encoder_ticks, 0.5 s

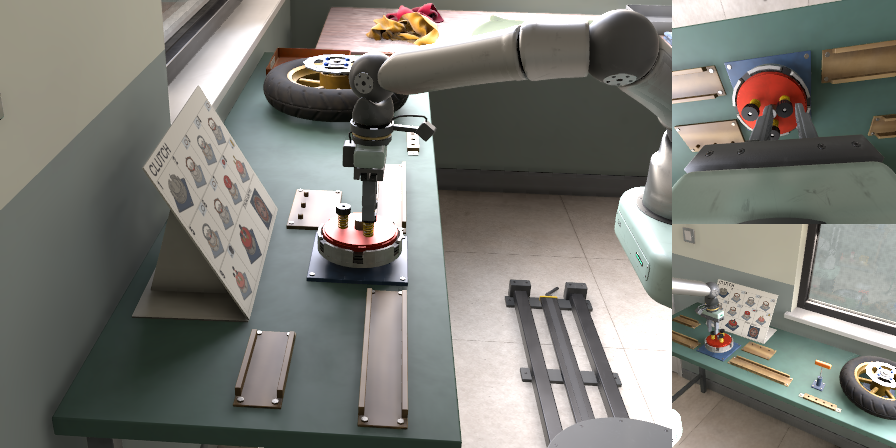R joints -53 59 -69 88 56 73 158, 602 128 113, 0 0 -100, 5 100 0, 31. Torso joints 487. Base. Camera 586 1380 700, 5 -90 -44, -100 -6 2
1449,2717,1268,3050,2690,2877,3851,31,487,0,0,2048

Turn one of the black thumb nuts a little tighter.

1520,2659,1371,3003,2589,2842,3278,31,487,0,0,2048
